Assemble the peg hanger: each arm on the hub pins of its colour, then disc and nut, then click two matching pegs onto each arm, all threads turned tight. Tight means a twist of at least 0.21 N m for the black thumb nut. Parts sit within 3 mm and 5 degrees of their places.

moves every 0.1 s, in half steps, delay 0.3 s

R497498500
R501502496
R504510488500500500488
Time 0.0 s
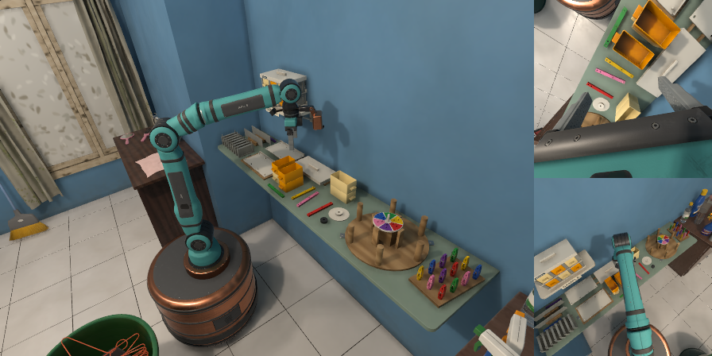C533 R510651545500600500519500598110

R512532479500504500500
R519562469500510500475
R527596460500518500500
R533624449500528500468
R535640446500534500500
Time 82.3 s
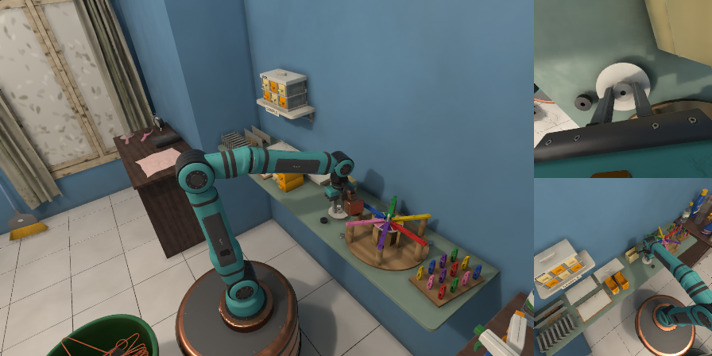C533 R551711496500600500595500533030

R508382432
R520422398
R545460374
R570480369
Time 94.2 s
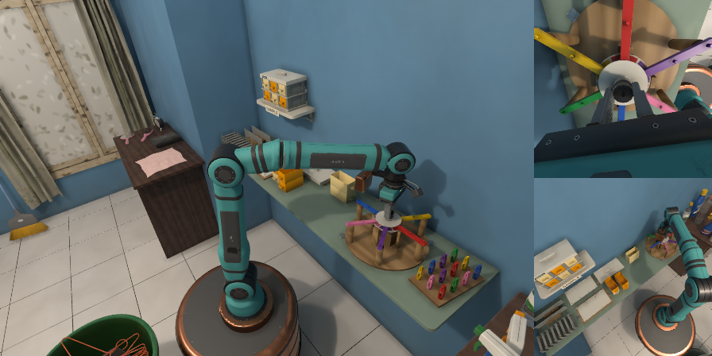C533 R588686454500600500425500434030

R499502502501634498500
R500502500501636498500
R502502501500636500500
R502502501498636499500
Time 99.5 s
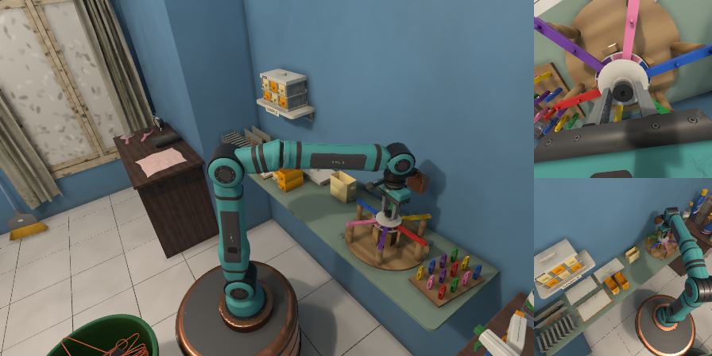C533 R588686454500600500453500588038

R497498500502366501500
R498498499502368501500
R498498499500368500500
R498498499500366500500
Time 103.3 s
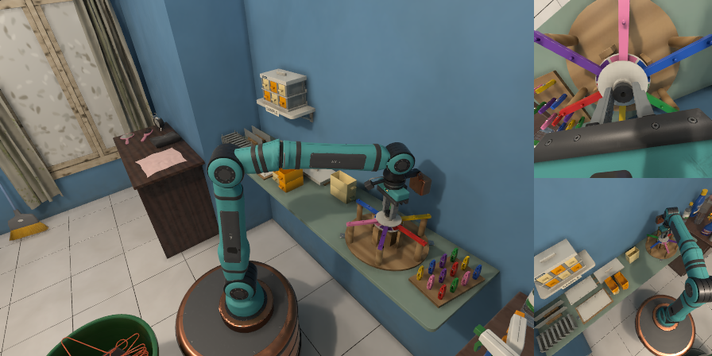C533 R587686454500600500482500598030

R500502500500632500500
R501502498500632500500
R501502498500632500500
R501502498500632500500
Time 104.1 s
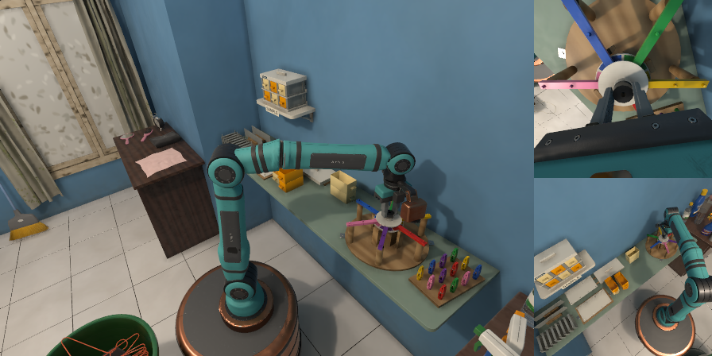C533 R588686455499600500599501515030

R498500499501632498500
R498500499500622500500
R498500499500602500500
R498500499500572500500
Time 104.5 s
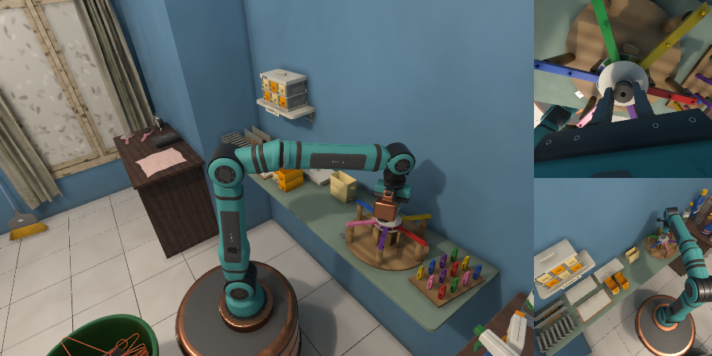C533 R588686455500600500580500440030

hold
R498500499500516500500
hold
hold
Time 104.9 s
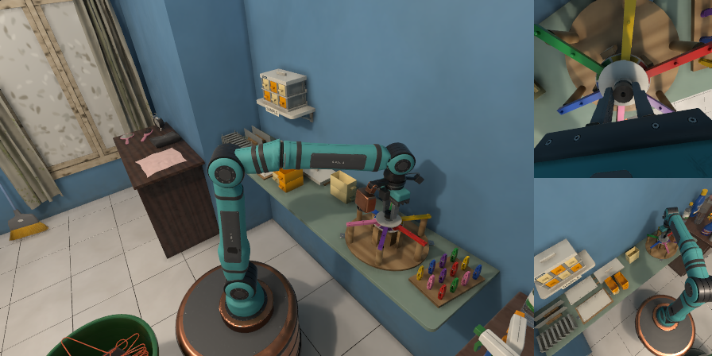C533 R588686454500600500528500404030

hold
R497500500500500500510
R497500500500500500507
hold
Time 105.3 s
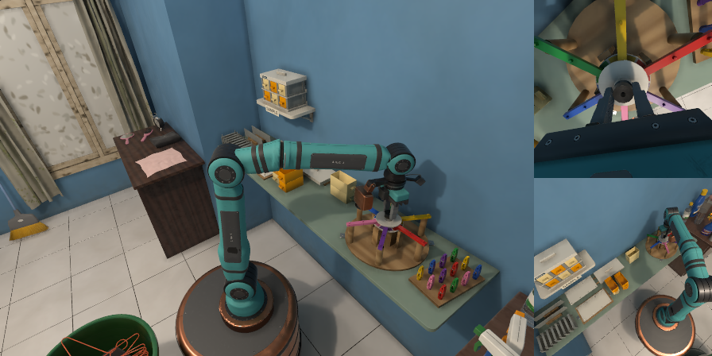C533 R588686454500600500522500402030

hold
R498498499501486498500
R500498500501462498500
R498498499500430500500
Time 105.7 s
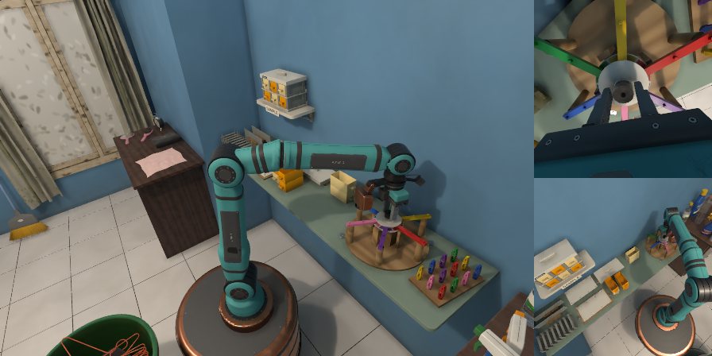C533 R588687454499600500522500402037

R497498500498400499500
R497498500498378499500
R497498500500368500500
R497498500500366500500
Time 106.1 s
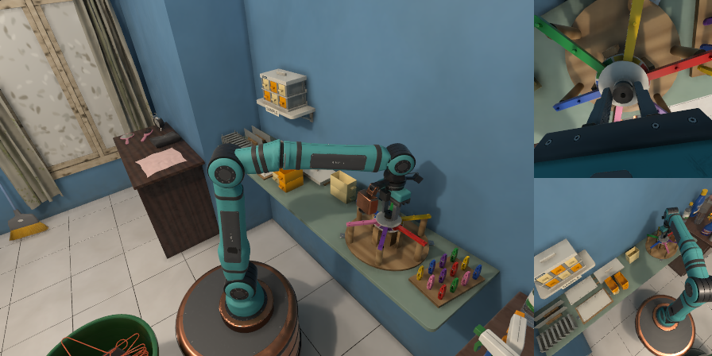C533 R588687454500600500547500412037

R498498499500366500500
R497496500500366500500
R497496500500366500500
R499498502500366500500
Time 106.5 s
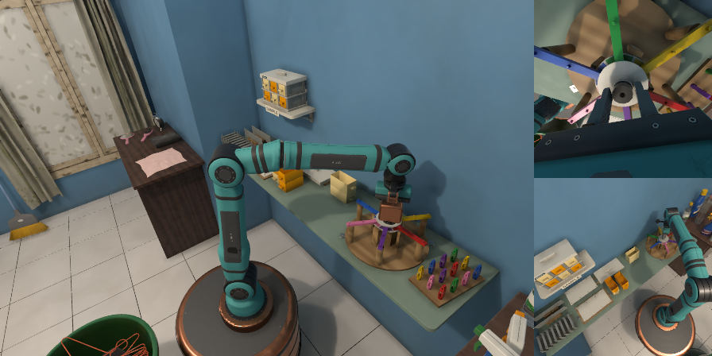C533 R588687454500600500596500471037

R500498500501366498500
R498498499501366498500
R498498499501368498500
R497498500501368498500
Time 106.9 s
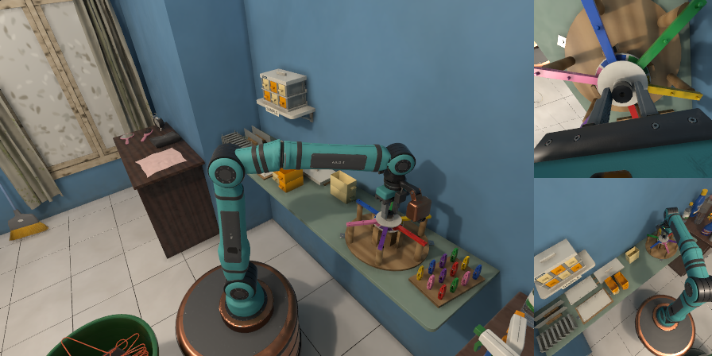C533 R588687455499600500586501550037

R497498500500366500500
R497496500500366500500
R498496499500366500500
R498498499501366498500
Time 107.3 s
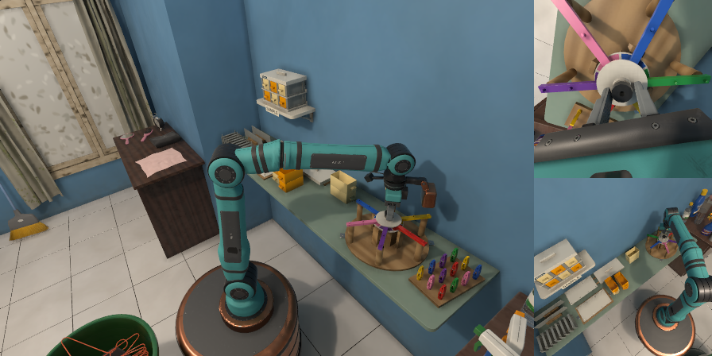C533 R588687455500600500523500597037

R498498499501366498500
R497498500500366500500
R497498500500368500500
R497498500500368500500
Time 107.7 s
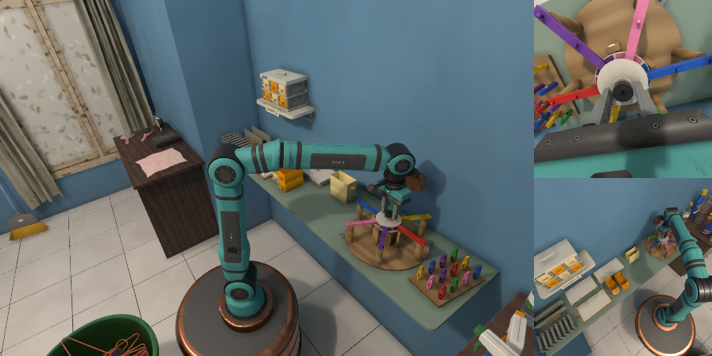C533 R588687454500600500444500583037

R498498499500366500500
R498496499500366500500
R498498499499366502500
R497498500499366502500
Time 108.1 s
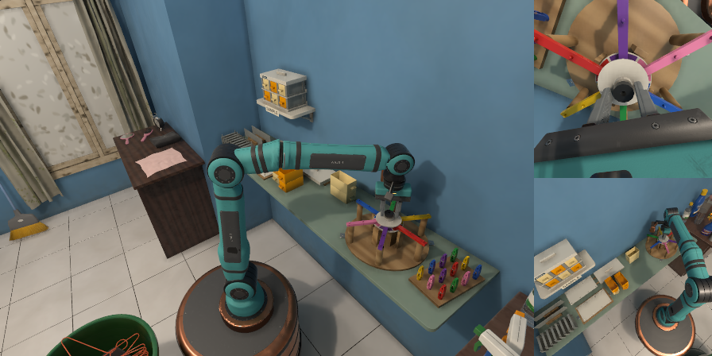C533 R588687454500600500401500517037

R497498500499366502500
R497498500500378500500
R498498499500398500500
R498496499500428500500
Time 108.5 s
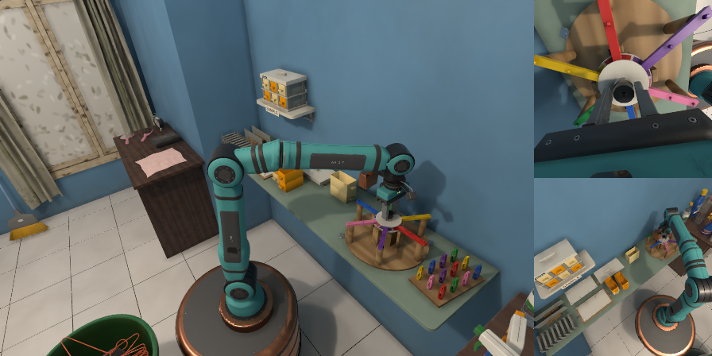C533 R588687454500600500420500439037

hold
R497494500500486500500
hold
hold
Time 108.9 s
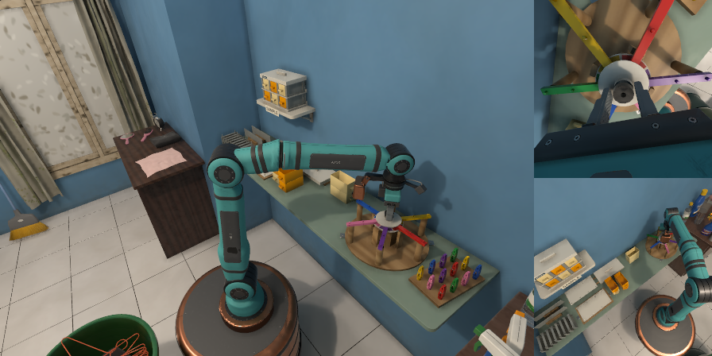C533 R588687454500600500467500405037

hold
R497498500500500500462
hold
hold
hold
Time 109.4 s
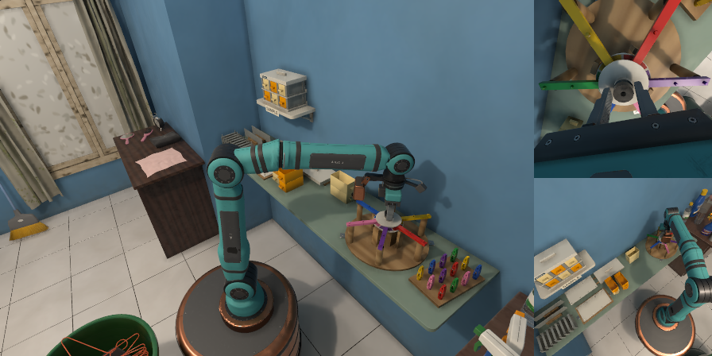C533 R588686454500600500470500405037

R500500500500508500500
R500502500500524500500
R500502500500542500500
R498502499500558500500
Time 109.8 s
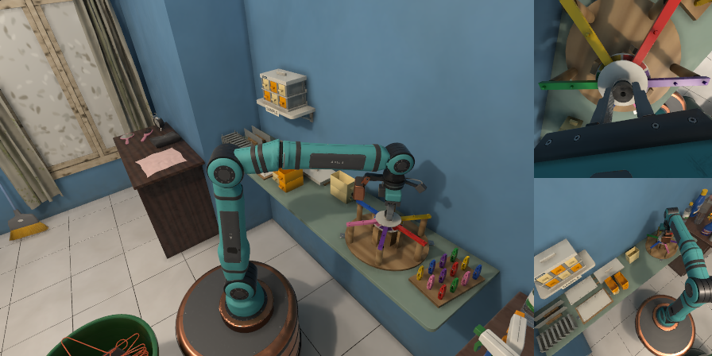C533 R588686454500600500470500405030

R500502500500578500500
R500502500500602500500
R499502502500620500500
R499502502501628498500
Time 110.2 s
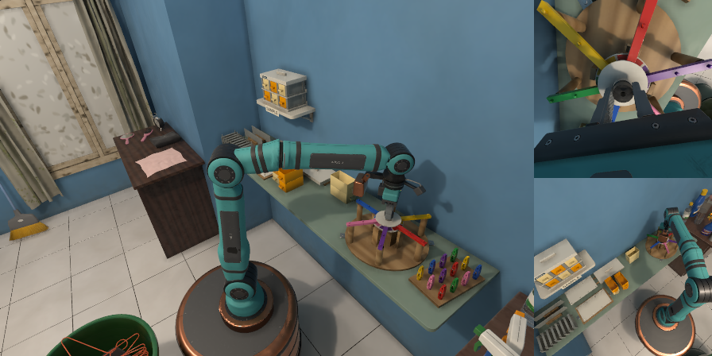C533 R588686454500600500447500415030

R499502502501630498500
R500502500501632498500
R500502500501632498500
R500502500501632498500
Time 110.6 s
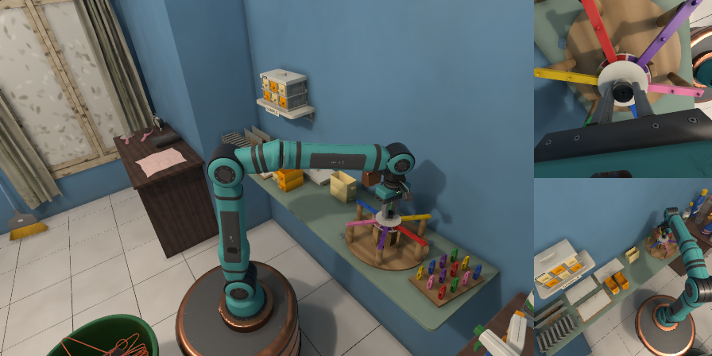C533 R587686454500600500404500470030

R500502500501632498500
R500502500501632498500
R500502500501632498500
R502502501500632500500
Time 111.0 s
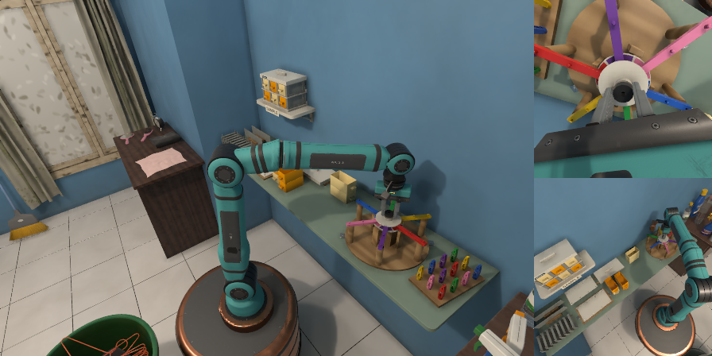C533 R587686454500600500412500548030

R502502501500632500500
R502502501500632500500
R500502500500632497500
R500502500500632497500
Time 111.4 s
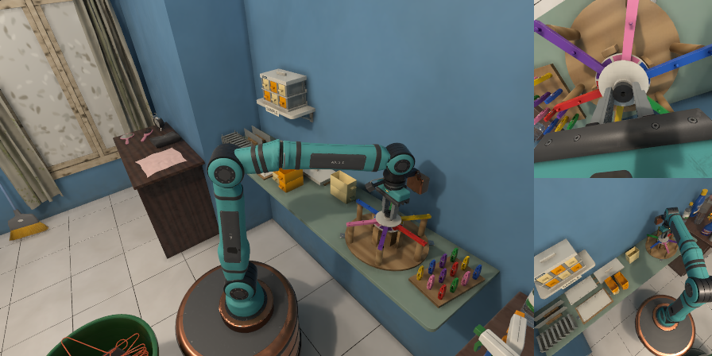C533 R587686454499600500473500596030

R500502500500632497500
R500502500500632500500
R500502500500632500500
R500502500500632500500
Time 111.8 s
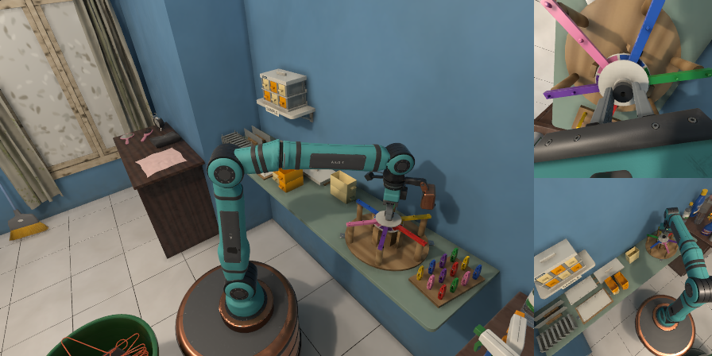C533 R587687454500600500550500587030

R500502500500632500500
R500502500500632500500
R500502500500632500500
R500502500500632500500
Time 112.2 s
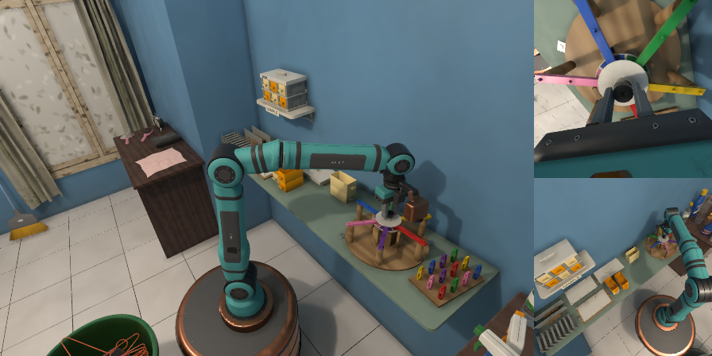C533 R587687455500600500597500525030

R498502499500632500500
R498502499500632500500
R498502499500620500500
R498500499500602500500
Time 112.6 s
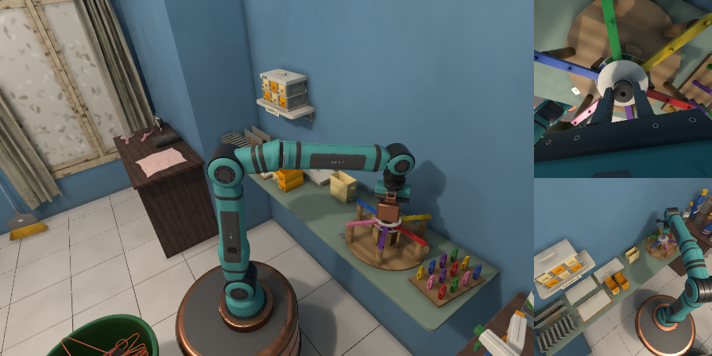C533 R588687454500600500585500448030

R498500499500572500500
hold
hold
R497500500500504500500
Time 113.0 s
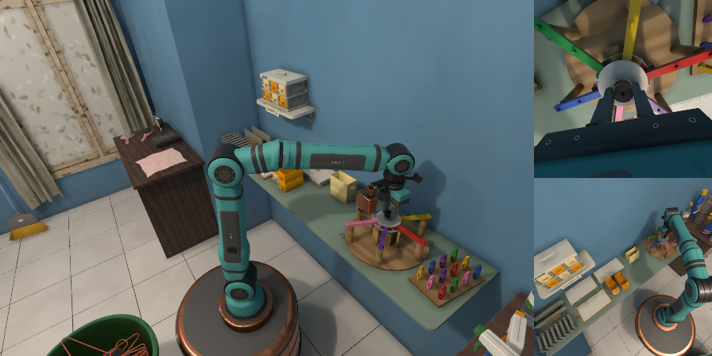C533 R588687454500600500532500405030

hold
hold
hold
R497500500500500500510
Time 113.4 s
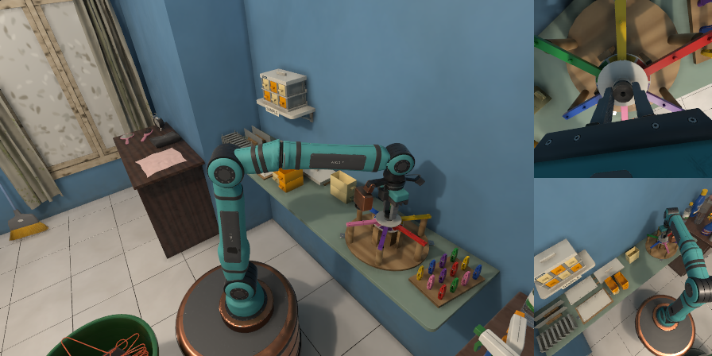C533 R588687454500600500522500402030

R497500500500500500507
hold
hold
R498498499500486500500
R500498500500462500500
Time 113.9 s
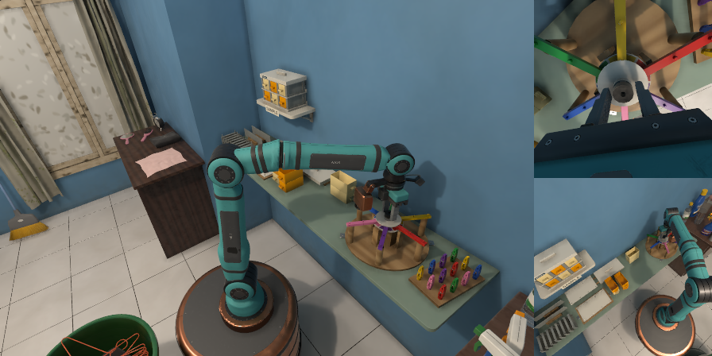C533 R588687454500600500522500402037

R500498500500430500500
R497498500500400500500
R497498500500378500500
R497498500500368500500
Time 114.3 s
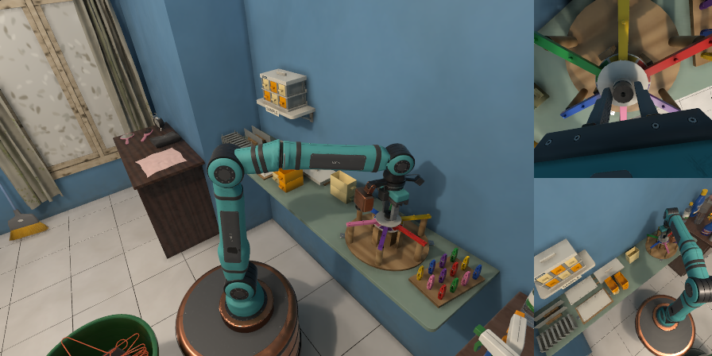C533 R588687454500600500529500404037

R498498499498366499500
R498498499498366499500
R497496500500366500500
R497496500500366500500
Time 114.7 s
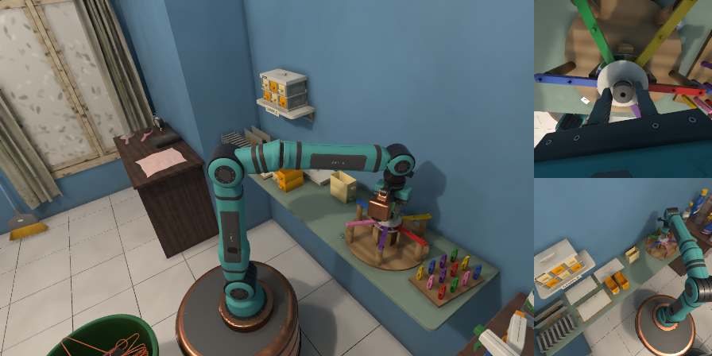C533 R588687454500600500582501443037

R497498500500368500500
R498498499501368498500
R497498500501366498500
R498498499501366498500
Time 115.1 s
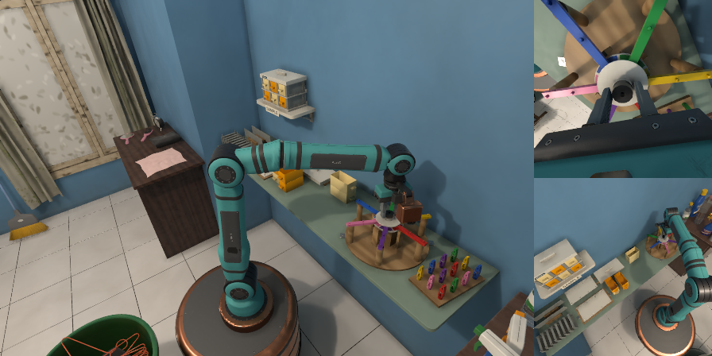C533 R588687454499600500598501522037

R497498500500366500500
R498498499500366500500
R497498500500366500500
R498498499501366498500
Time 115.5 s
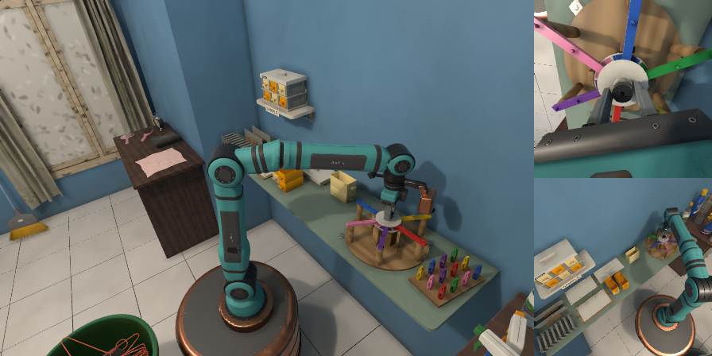C533 R588687454500600500551500586037

R497496500501368498500
R498496499500368500500
R497498500500366500500
R498498499500366500500
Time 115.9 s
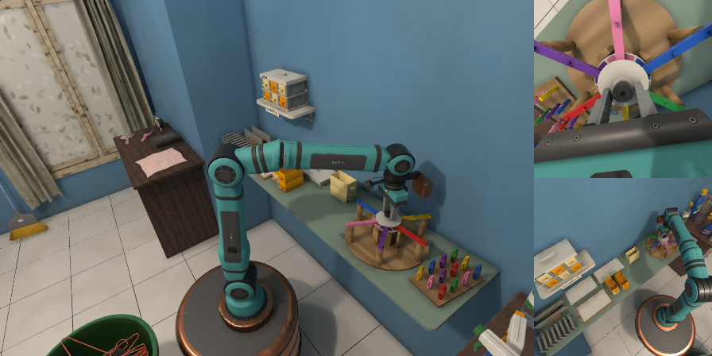C533 R588687454500600500472500596037

R497498500500366500500
R498498499500366500500
R499498502500366500500
R500498500500366500500
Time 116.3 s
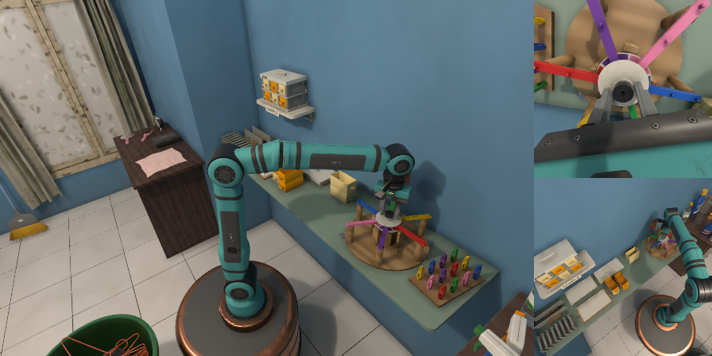C533 R588687454500600500411500546037

R497498500499366502500
R498498499499366502500
R497498500499378502500
R498498499500398500500
